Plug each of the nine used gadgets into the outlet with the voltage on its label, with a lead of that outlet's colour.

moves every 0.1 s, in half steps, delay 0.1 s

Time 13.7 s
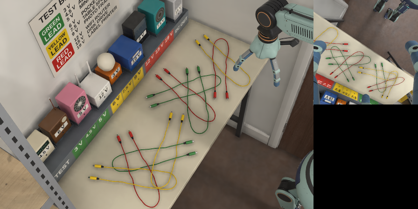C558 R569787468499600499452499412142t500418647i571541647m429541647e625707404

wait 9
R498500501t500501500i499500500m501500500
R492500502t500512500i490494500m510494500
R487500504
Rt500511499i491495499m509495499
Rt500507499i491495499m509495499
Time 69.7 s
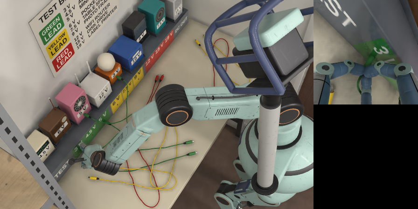C558 R405876436451570551537464585001t500490633i505502631m492506634e496772423

Rt500506497m507494494
Ri496498497
Rt500502497i500500498m503496495
Rt500495499i506504501m497500498
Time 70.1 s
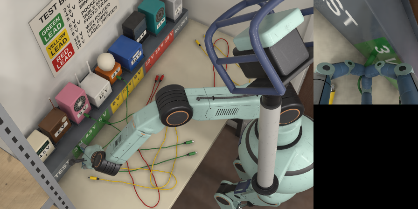C558 R405876436451570551537464585001t500490633i505503631m492507634e496772423

Rt500491500i511506502m492502499
Rt500491501m491503500
R502500499i507504501m491504500
Rt500498500m493503500
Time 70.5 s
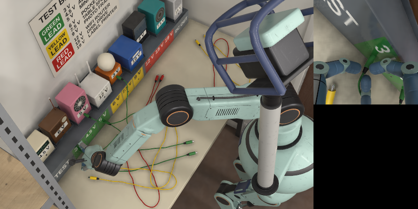C558 R405876436451570551537464585018t500482633i514508633m486508632e496772423

hold
hold
R502500499
R504498498m500500501
R506492495m501499500
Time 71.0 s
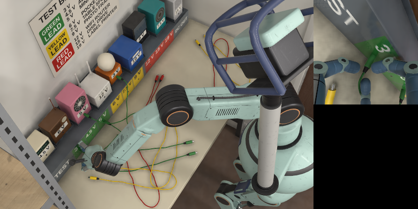C558 R406876436451570551537464585024t500481633i517509632m481511632e496772423

R512484492m502499500
R516472488m503499500
R523462489
R536454501500504500500
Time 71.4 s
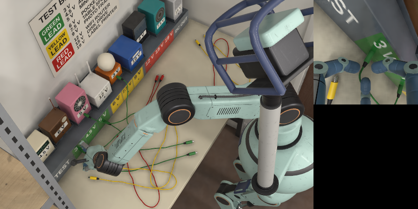C558 R408873434451570551537464586023t500481633i517509632m482510633e498768422

R549454514497506499500
R563448525496510497500
R573444536498516496500
R576448552497518495500
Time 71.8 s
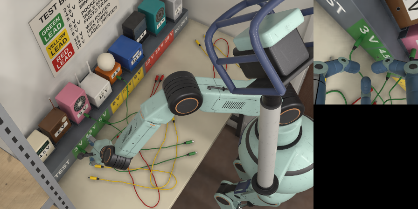C558 R419862436453571552541465585022t500481633i517509632m483510633e504754424

R573462565496520495500
R571476579496522495500
R566490588496522495500
R561498591496522495500
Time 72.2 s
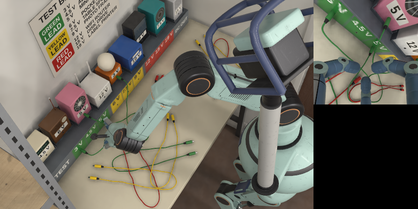C558 R437853452463574556552467578022t500481633i517509632m484510633e513739433

R560500593494524496500
R559500591494524496500
R558498590494522496500
R559500591494522496500
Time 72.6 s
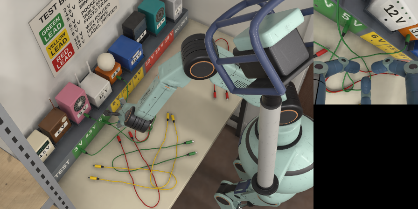C558 R450853472474578558564469570022t500481633i517509632m484510633e518734444

R560500593494522496500
R556500590495522498500
R559500591496522497500
R558500590495522498500
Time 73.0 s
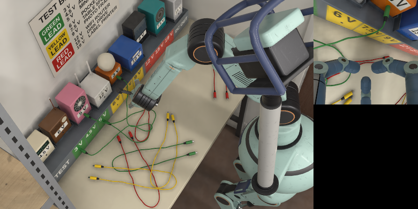C558 R462853490484580557573471561022t500481633i517509632m484510633e521731452

R559502591495520498500
R553518588495520498500
R545536580495518498500
R527560562496516500500
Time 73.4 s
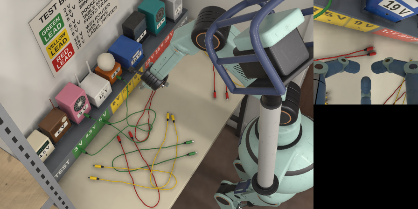C558 R475855509494583555582473551022t500481633i517509632m484510633e525730462

R511574541497514499500
R501570520499510498500
R495556509498506501500
R497532504
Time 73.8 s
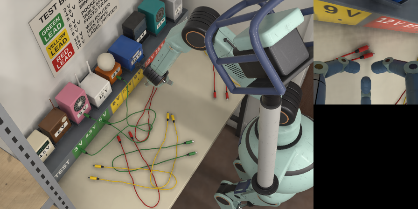C558 R479869519500585553586473543022t500481633i517509632m484510633e518740470

hold
R500500500
hold
R500502504
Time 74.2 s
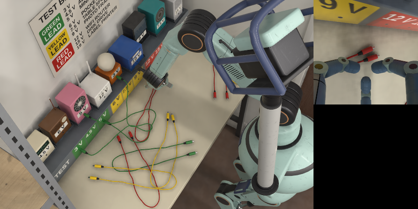C558 R478873520500585553587474542022t500481633i517509632m484510633e516743471

R508508525500502500500
R514514544
R509522533
R503526512
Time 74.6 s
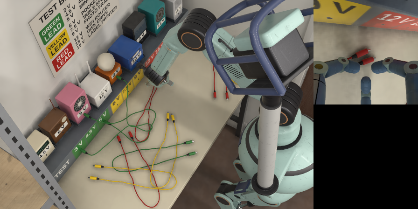C558 R480875526501585553587474541022t500481633i517509632m484510633e516746476

R498524501
R496522500
R496518502
R498516501
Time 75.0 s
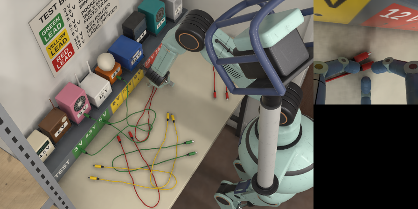C558 R480880526501585553587474541022t500481633i517509632m484510633e514749477

hold
hold
hold
R501508502t500497502
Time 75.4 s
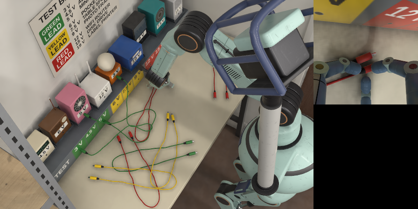C558 R480882526500585553587474541021t500483631i517509632m484510633e513750477

R501512502t500497503
R501512502t500496504
Rt500501504i496498500m504497500
Rt500501503
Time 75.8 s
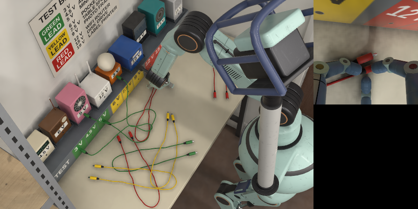C558 R479882526500585553587475541020t500484630i516509632m484510633e513751477

Rt500502502i496498500m504497500
Rt500502502i496498500m504497500
Rt500502502i496498500m504497500
Rt500502502i501500500m504497500
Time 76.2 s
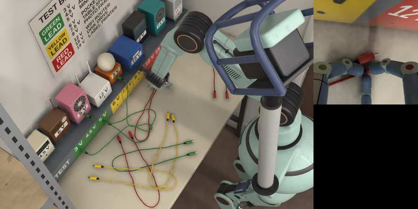C558 R479882526500585552587475541012t500487631i513507632m488508633e513751477

Rt500499500i498499499m502498498
R500510504t500502498i495497497m505496496
R500508504t500503498i493496497m506495495
R502498504i493496497
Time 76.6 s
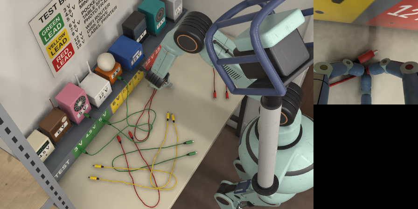C558 R479882526500585553587474541010t500488631i513507632m489507633e513751477

R501486502t500504498i493496497m508495495
R504476500m508495494
R508472494t500502499i499500500m504497498
R510466493i499500500
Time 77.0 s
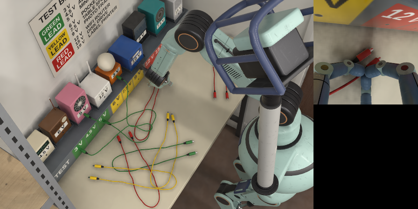C558 R480880526501585553587474541002t500489631i506503629m492505631e514749476

R508464494
R504478498t500503499
hold
R500500500m504497497
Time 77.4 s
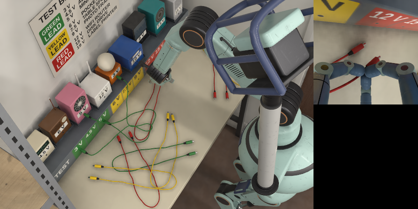C558 R482873525500585553587474541002t500490631i507503630m492505632e518743475

Ri498499500
hold
hold
R511476515502488499500
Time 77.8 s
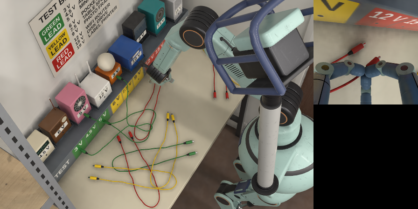C558 R482873525501585553587474541001t500490632i506503630m492505632e518743475

R524452533504474500500
R532450544505466502500
R534460548507464501500
R535472550507464501500
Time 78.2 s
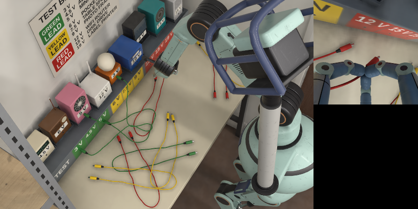C558 R486865531491583554580473554001t500490632i506503630m492505632e525736476

R538480551505464502500
R538488551505462502500
R538494551505462502500
R535498550505464502500
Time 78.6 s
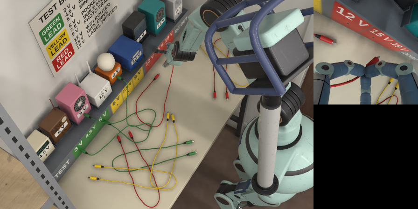C558 R493861542475581554562471572001t500490632i506503630m492504632e535732482

R534500548505466502500t500503498i498499499m505497497
R535504550504464505500
R535508554504462505500
R529520557504462505500
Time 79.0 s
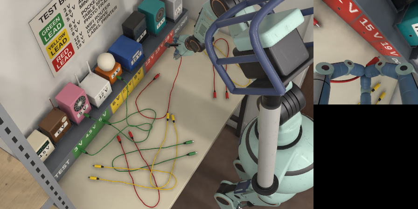C558 R501860553460578548542469585001t500490632i506503630m492504632e544733491

R520530555504462505500t500504498
R505546548502462504500m505497496
R492558539502464504500
R485556525502476504500
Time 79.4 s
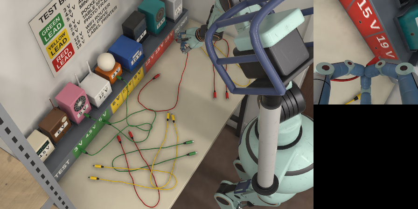C558 R504867565446576537518467593001t500490632i506503630m492504632e550742505

R483546515t500504498i496498498m506496496
R488528508i497499498
R495512503i497499499
hold
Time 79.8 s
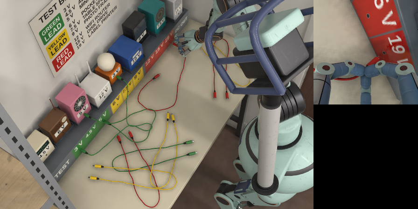C558 R501877569441574531509467594001t500491632i506503631m493505633e548752513

hold
hold
R496494502504496505500
R495490503506494508500
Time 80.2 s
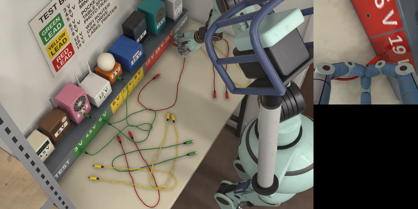C558 R501877569441574532509467594000t500491633i506503631m493505633e548752513

hold
R498498501501498502500
hold
R500500500
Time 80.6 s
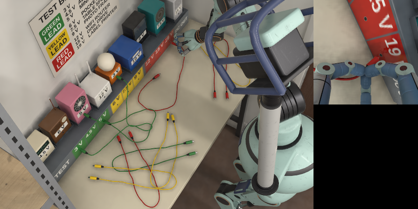C558 R500876569437571532507464593000t500491633i506503631m493505633e549753513

hold
hold
R500502500
hold
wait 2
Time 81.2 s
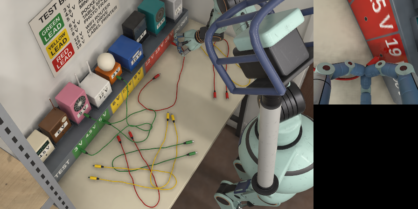C558 R500876569437571532507465593000t500491633i506503631m493505633e549753513

R500498500499502498500
R496496502
R494500505499502498500
R491504509
R490504507
